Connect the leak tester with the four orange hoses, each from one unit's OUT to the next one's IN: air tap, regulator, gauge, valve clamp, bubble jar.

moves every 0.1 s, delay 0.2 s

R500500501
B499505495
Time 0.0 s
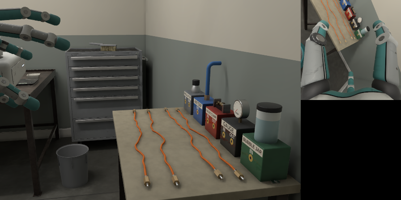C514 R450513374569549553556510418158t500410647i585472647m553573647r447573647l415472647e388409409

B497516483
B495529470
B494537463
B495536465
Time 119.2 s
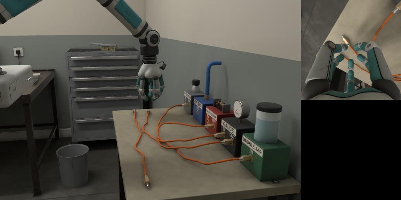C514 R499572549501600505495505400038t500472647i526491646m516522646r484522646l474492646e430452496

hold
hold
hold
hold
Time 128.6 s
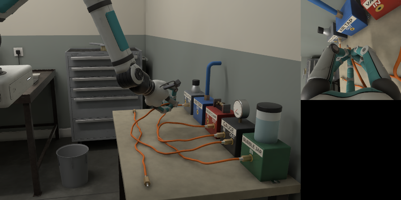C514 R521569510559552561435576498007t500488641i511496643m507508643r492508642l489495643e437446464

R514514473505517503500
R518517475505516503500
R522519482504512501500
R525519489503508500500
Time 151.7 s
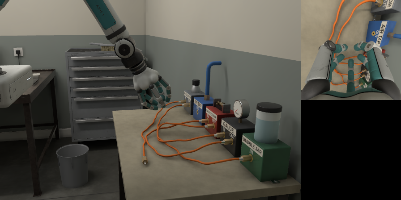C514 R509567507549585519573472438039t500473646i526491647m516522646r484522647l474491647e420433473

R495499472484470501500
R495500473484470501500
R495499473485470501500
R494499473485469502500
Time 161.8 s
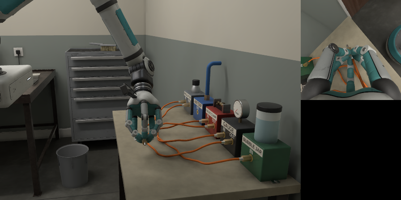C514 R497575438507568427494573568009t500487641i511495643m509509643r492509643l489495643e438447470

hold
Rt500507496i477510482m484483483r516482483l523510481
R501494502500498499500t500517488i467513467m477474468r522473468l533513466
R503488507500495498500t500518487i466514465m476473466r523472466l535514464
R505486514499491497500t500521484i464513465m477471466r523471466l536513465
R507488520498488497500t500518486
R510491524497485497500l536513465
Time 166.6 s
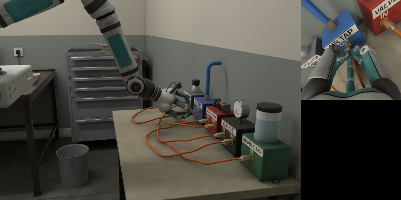C514 R539581524585550517451587490005t500490640i510495643m508507642r492507643l490496643e441462490

R507497500
R507497500
R508496500
R509496501
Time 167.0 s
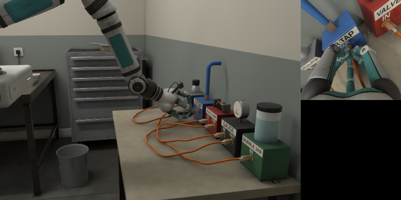C514 R540581524585550517451586490005t500491639i510496643m508507642r492508643l490496643e441462490

R511495501
R513495501
R512495501
R513494501r524470465
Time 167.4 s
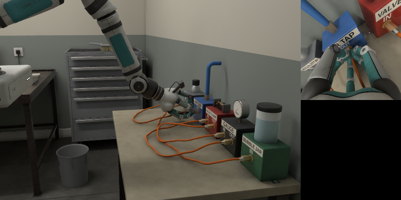C514 R541581525584551517450586490005t500491639i510496643m508508642r492508643l490496643e441462489

R515494502
R518494502
R520494502
R501501499500500500500m476470465
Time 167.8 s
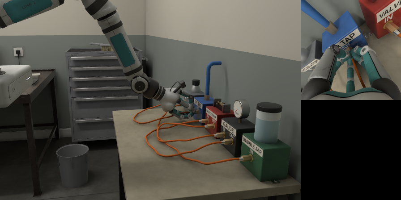C514 R542581525584551517450586490005t500492639i510497643m508508643r492508643l490497643e442463489

hold
hold
R503500499
hold
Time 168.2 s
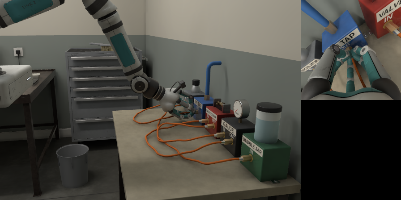C514 R542581525584552517449586490005t500492639i510496643m508508643r492508643l490496643e442462489

hold
R502500499
R501499499t500510492i472510474m481477475r519477474l529510474
R500499499t500493502i494503493m495496493r505496493l506502493
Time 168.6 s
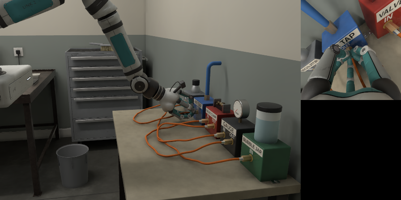C514 R542581525584551517450586490005t500492639i510496643m508508643r492508643l490496643e442462489

R499498499t500478507i517495502m508515502r491515502l483495502
R498497499t500475508i523494504m512520504r488520504l477494504
R495496498t500480506i525493505m513522505r487522505l475493505
R489492497t500492502i513496503m507511503r493511503l487496503
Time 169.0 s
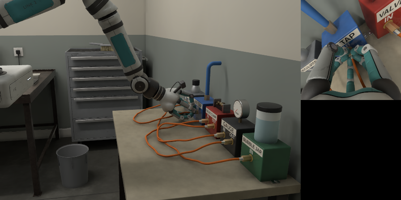C514 R542581525584552517449586490022t500478643i516494643m511514643r489514643l484494643e442462489

R484486496t500496501i503499501m502503501r498503501l497499501
R477479495500499502500l501500500
R472472494500499504500t500501500
R468467494501498506500
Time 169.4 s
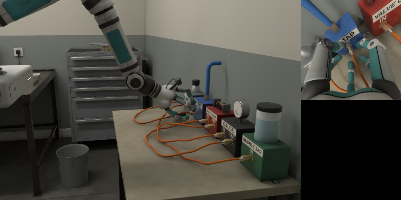C514 R536577523584552517449585490054t500465647i533489647m521529647r479529647l466489647e439458489

R466466493501498509500
R464470492501497511500
R461475492501497512500
R459480492500497513500
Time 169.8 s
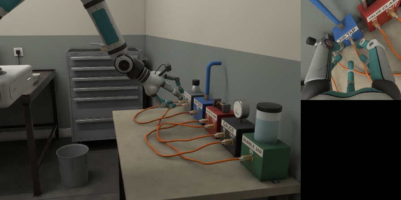C514 R523564521577560520441580489052t500466647i532489647m520528647r480528647l467489647e428442484

R458482492500496512500
R461484493500496510500
R466485493500497508500
R475487495500498506500
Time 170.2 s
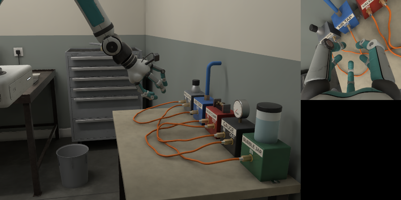C514 R505556517565572524429569485052t500466647i532489647m520528647r480528647l467489647e413429476

R483489496
R491493497
R497496498
R499498499
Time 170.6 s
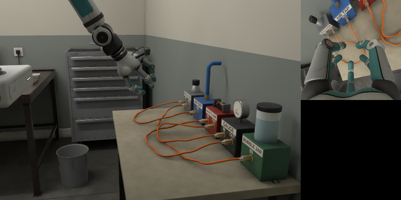C514 R495551516559576525425564483052t500466647i532489647m520528647r480528647l467489647e403424470

hold
hold
hold
hold
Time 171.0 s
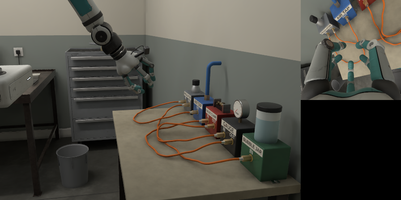C514 R495551516559577525425564483052t500466647i532489647m520528647r480528647l467489647e402423470

hold
hold
hold
hold
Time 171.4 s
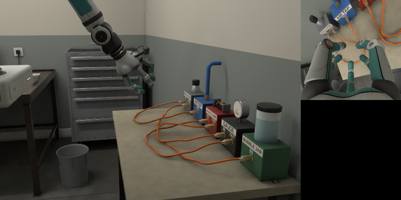C514 R495551516559577525425564483052t500466647i532489647m520528647r480528647l467489647e402423470

hold
hold
hold
hold
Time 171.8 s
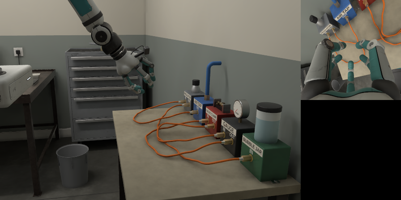C514 R495551516559577525425564483052t500466647i532489647m520528647r480528647l467489647e402423470

done
